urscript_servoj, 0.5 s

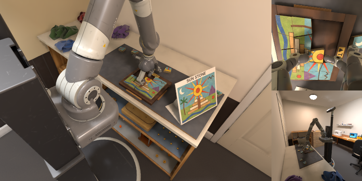R joints -11 31 1 124 -8 26 -5, 501 93 847, 5 1 -100, 98 19 5, 41, tips 0 -33 157, 30 104 173, 0 31 160, -30 110 169. Torso joints 764. Base. Camera -64 -411 1570, 46 49 -74, 75 -66 3
servoj([-0.1906, 0.5383, 0.0189, 2.1597, -0.1405, 0.4573, -0.0806])
rq_move(186)
set_thumb([0.000, -0.033, 0.157])
set_index([0.030, 0.104, 0.173])
set_middle([0.000, 0.031, 0.160])
set_ring([-0.030, 0.110, 0.169])
set_torso([0.764])
set_base([0.000, 0.000, 0.0000])

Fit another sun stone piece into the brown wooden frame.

servoj([-0.4633, 0.5308, -0.1645, 2.0177, -0.0672, 0.6493, 0.4470])
rq_move(189)
set_thumb([0.000, -0.032, 0.158])
set_index([0.030, 0.123, 0.158])
set_ring([-0.030, 0.122, 0.159])
set_base([0.000, 0.000, 0.0003])
